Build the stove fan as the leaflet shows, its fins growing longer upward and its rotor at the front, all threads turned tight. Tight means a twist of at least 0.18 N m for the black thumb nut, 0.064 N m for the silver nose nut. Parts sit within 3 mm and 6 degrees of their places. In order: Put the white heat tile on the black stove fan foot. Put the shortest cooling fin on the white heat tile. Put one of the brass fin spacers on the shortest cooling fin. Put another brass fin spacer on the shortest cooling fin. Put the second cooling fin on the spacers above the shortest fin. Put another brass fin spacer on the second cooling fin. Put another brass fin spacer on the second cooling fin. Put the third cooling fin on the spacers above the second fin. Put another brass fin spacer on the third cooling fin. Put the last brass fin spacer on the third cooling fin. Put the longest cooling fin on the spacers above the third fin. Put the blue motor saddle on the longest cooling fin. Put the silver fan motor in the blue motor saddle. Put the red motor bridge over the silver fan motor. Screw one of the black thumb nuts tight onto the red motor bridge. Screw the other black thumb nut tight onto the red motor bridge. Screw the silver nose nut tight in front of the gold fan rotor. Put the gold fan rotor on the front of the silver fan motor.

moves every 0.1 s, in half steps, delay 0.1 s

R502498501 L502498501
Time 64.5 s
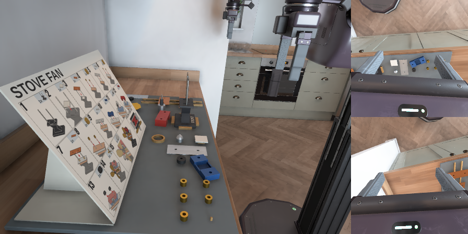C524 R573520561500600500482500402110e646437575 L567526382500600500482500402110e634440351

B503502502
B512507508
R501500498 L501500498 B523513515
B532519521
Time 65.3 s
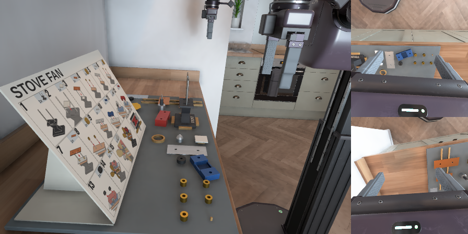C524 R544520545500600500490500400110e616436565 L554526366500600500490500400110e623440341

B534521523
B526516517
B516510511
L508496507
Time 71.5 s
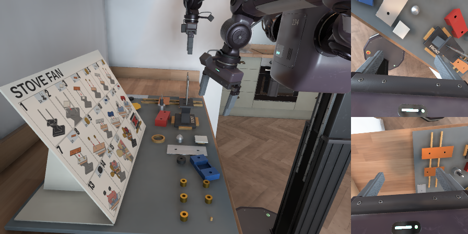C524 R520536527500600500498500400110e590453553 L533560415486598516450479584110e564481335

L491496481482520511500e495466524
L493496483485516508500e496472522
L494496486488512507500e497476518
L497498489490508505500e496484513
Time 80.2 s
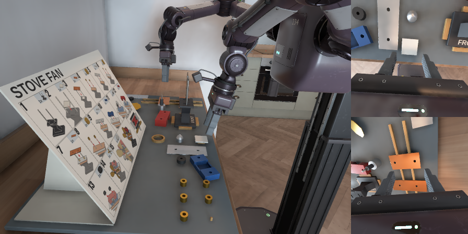C524 R493569508499596473505527596062e562482553 L531579410478597501503500600054e556478344

R502516501501436519500
R502514499500434521500e493508496
R502514499500434521500e494510498
R502514499501434519500e491512495
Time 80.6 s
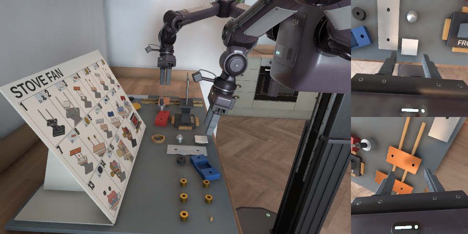C524 R492573508499596472454524586062e562483553 L530579410478597501503500600054e556478344

R502514499501434519500e491512495
R502516499501434519500
R504516501501436519500e492506493
R502514499501436519500e491512495
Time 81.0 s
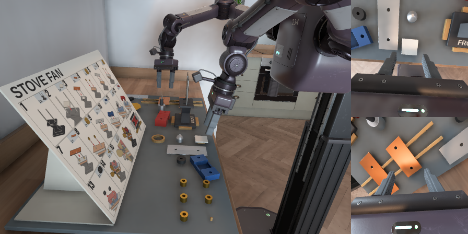C524 R493576508499596472416514552062e561485553 L530579410478597501503500600054e556478344

R502512499501438517500
R502510501500452515500
R502506499499468510500
R502502499501484504500
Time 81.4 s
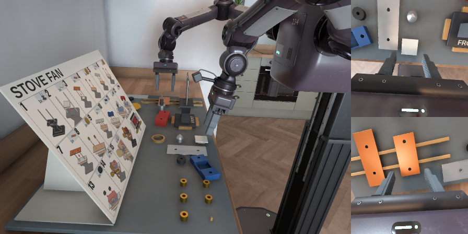C524 R492580508499596472401502510062e560486553 L530579410478597501503500600054e555478344

hold
R502498499500500500500
hold
L502500499
L501508498
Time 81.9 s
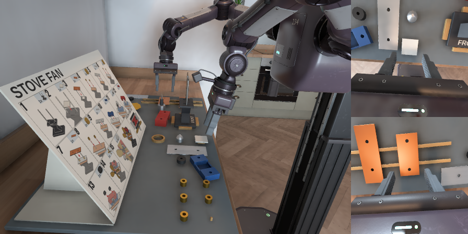C524 R492580508499596472400500503062e560486553 L530579410478597501503500600054e555478344

L501520498
L502532501
L502536501
L502528499
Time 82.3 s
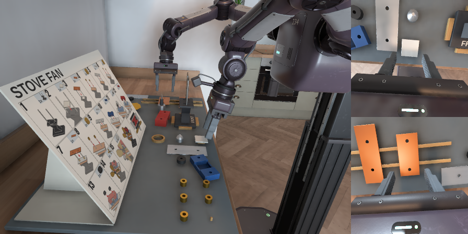C524 R493580508499596472400500503062e560486553 L530584410478597501503500600054e554481345

L502514499
L502504499
hold
hold
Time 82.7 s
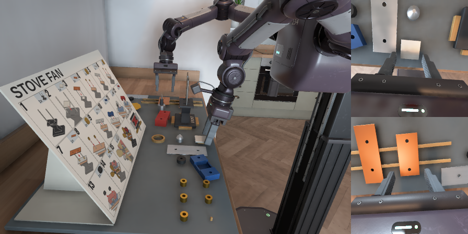C524 R493580508499596472400500503062e560486553 L530588410478597501503500600054e553483345

L502500501499500502460
L502500501499500502460
L502498499500500500460
L502498499
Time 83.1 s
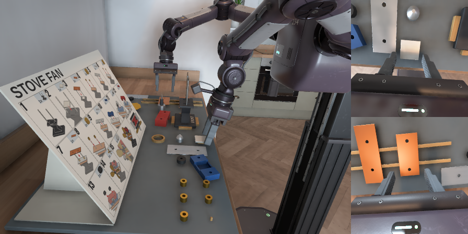C524 R492580508499596472400500503062e560486553 L530588410477597501503500600054e552483346

hold
L502500499500500500460
L502500499500500500490
L502500499500500500490
L502500499500500500490
hold
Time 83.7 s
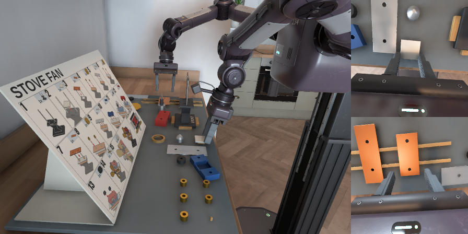C524 R493580508499596472400500503062e560486553 L530588410477597501503500600039e552483345

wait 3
L504488501
L505476504
L515454519
L528436538500498500500e495458532
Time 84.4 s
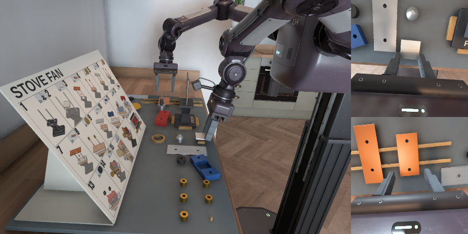C524 R492580508499596472400500503062e560486553 L530585410477597501503500600039e553482345

L535430563e483450557
L533434585e474454578
L512450598e468466593
L488466603e468480599
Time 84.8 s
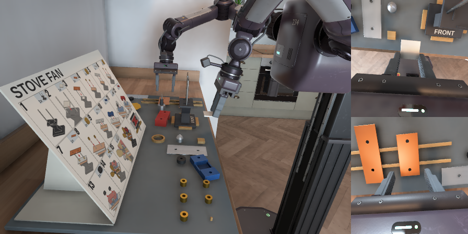C524 R493580508499596472400500503062e560486553 L537570426477597500502500600039e550472357

L462484597e472494592
L444494581
L441500551
L444502521
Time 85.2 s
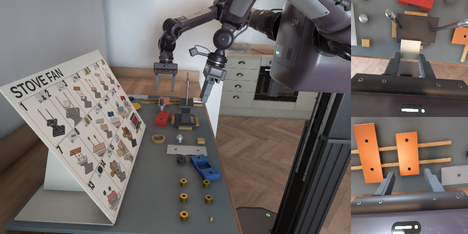C524 R492580508499596472400500503062e560486553 L528567446478597500502501600039e544469377

L457502504
L473502498
L489500497
hold
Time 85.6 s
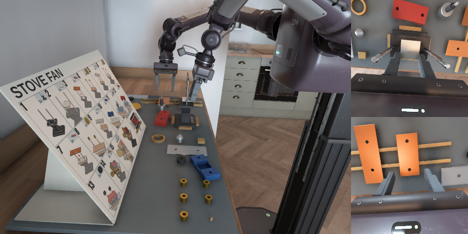C524 R492580508499596472400500503062e560486553 L520567448478597500502500600039e543471380

hold
hold
L501500496500498500500
hold
hold
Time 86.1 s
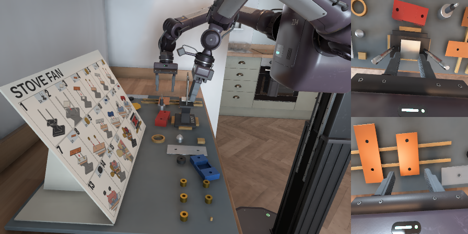C524 R493580508499596472400500503062e560486553 L519567448477597500502500600039e543471380

L501502498
L499506498
hold
R502498499 L503504497
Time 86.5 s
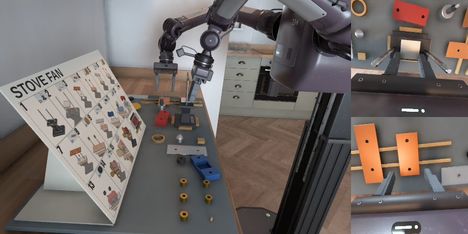C524 R493580508499596472400500503062e560486553 L519568448477597500501500600039e543472380

L503504497
L503504497
hold
hold
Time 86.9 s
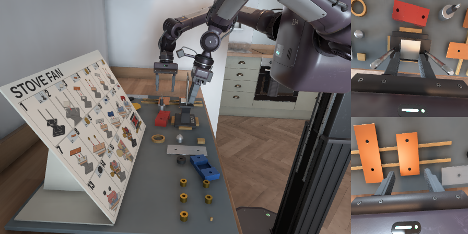C524 R493580508499596472400500503062e560486553 L518569448477597500501500600039e542472380

hold
L503498497
L503494497
hold
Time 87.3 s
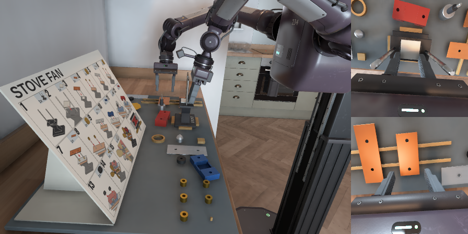C524 R492580508499596472400500503062e560486553 L519569448477597500501500600039e542472380

L502500499
L502504499
hold
L503502497
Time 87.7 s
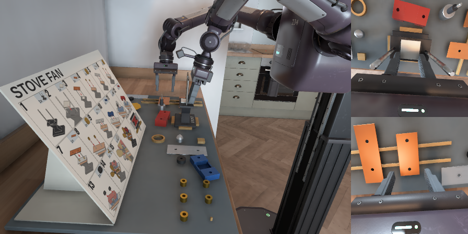C524 R493580508499596472400500503062e560486553 L519569448477597500501500600039e542472380

hold
hold
R503508497
R503520497 L502500499
R502532499
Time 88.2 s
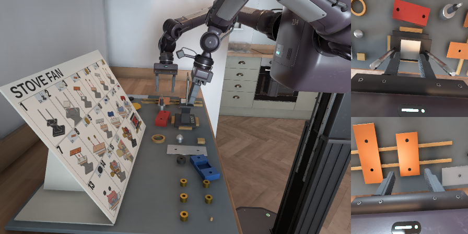C524 R493582508499596472400500503062e560486553 L519569448477597500501500600039e542472380

R502538499
R502528499e489526495
R502514499e496522501
hold
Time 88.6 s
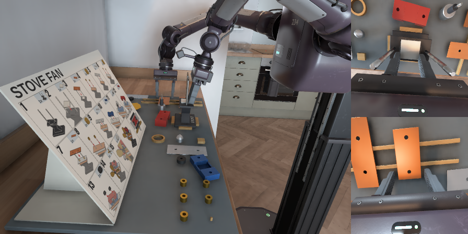C524 R493589508499596472400500503062e559490552 L519569448477597500501500600039e542472380

R503500497
hold
R502498499502500501460 L502500499500500500510
R502498499502500501460 L502500499500500500508
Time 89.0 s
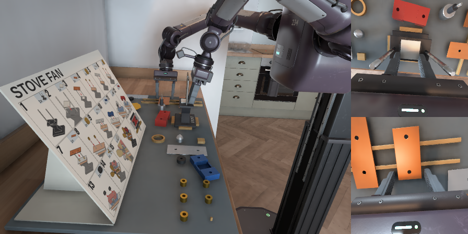C524 R493589508499596472400500503062e559491553 L519569448477597500501500600039e542472380

R502498499500500500460
hold
hold
R503498497
